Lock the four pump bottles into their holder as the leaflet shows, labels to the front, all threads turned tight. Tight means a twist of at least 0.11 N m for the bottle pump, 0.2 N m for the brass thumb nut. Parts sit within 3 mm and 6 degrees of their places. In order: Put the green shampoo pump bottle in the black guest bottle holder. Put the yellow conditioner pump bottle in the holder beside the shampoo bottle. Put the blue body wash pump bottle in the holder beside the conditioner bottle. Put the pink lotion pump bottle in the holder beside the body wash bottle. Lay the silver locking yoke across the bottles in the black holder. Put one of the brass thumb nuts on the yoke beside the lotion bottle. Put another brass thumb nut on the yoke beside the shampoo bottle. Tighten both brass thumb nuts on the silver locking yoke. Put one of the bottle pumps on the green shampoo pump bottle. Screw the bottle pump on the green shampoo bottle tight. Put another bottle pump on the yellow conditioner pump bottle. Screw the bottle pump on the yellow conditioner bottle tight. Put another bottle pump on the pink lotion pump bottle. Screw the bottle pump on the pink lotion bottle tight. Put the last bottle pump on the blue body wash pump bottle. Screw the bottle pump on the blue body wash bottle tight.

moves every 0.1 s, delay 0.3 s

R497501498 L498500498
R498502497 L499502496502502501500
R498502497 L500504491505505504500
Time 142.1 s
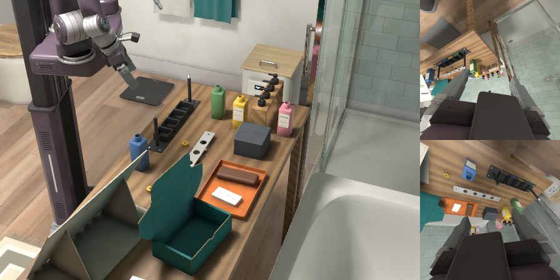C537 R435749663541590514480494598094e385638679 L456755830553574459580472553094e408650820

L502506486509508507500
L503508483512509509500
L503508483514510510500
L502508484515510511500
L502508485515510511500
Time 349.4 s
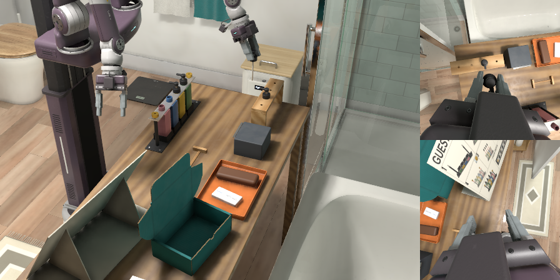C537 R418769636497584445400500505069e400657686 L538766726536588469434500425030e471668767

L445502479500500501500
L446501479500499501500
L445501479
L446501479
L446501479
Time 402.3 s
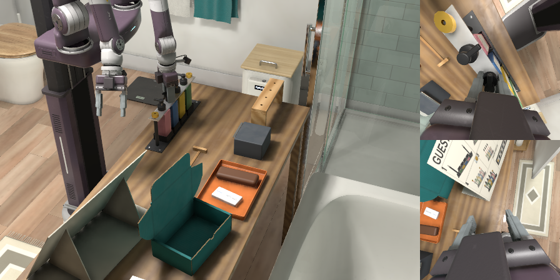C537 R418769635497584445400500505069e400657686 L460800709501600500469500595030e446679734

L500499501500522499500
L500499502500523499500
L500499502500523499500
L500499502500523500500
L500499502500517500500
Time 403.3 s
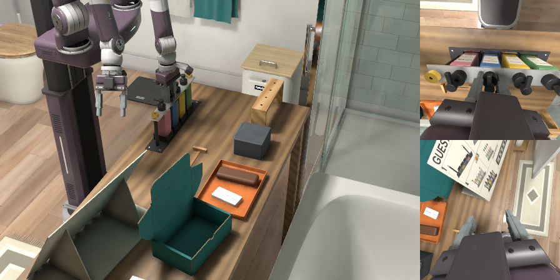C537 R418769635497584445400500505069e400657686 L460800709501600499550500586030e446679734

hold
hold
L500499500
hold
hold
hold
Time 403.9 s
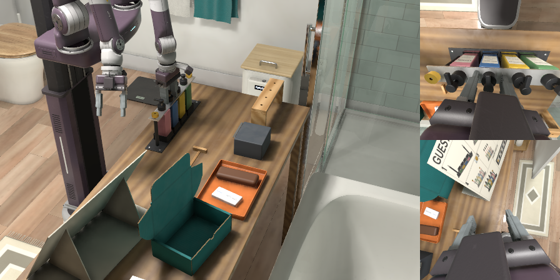C537 R418769635497584445400500505069e400657686 L460800710501600500551500586048e446679734

hold
L499499502
hold
L500499502
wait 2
L499498502500500499504
L499489502
L499478501500500500510
L498465502498500499500
L498458504496500498506
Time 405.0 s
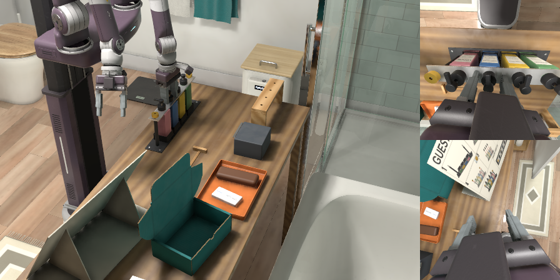C537 R418769635497584445400500505069e400657686 L460800710501600500551500586051e446679734

L496459508492500496500
L494465511488500494505
L494470512486500492500
L494471511486500492506
L493472511486500493500
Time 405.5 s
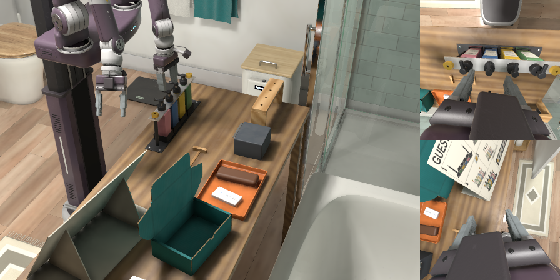C537 R418769635497584445400500505069e400657686 L459783711505600493551503586067e441664743

L493473511487500493500
L494483509491500495500
L496493506e492501516
L499498502e500498501
L500495501498500499503e497497506
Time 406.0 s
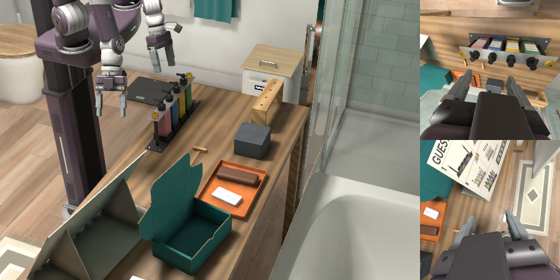C537 R418769635497584445400500505069e400657686 L456769716519593468553518583078e429655766

L498492502496500498500e492498513
L497493504e493498511
Le497499504
L499499502
hold
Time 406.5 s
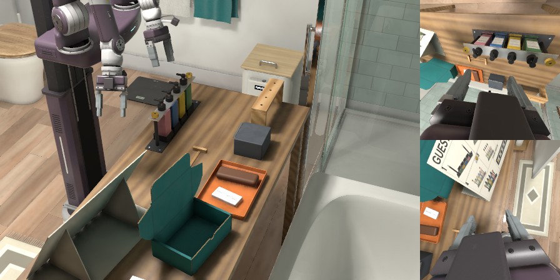C537 R418769635497584445400500505069e400657686 L456766717521591464553520582081e425655773

hold
hold
hold
hold
hold
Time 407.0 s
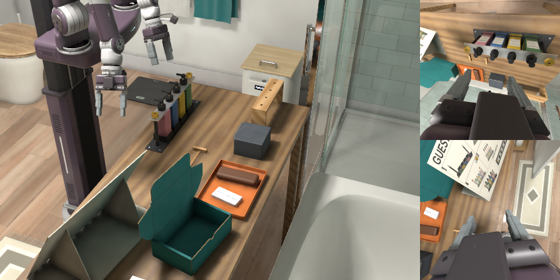C537 R418769635497584445400500505069e400657686 L455765718522590462554521582081e424655774

hold
hold
hold
hold
hold
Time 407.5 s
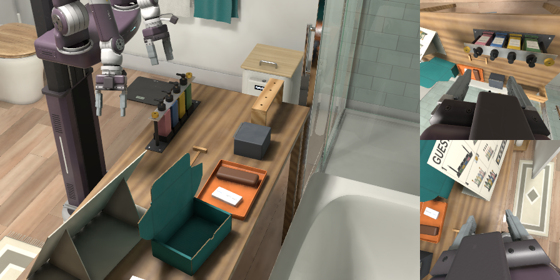C537 R418769636497584445400500505069e400657686 L455765718522590462554521582081e424655774

hold
hold
hold
hold
hold
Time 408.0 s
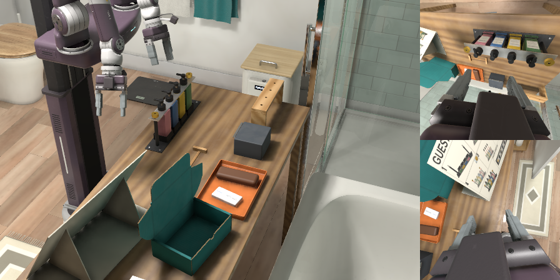C537 R418769636497584445400500505069e400657686 L455765718522590462554521582081e424655774

done
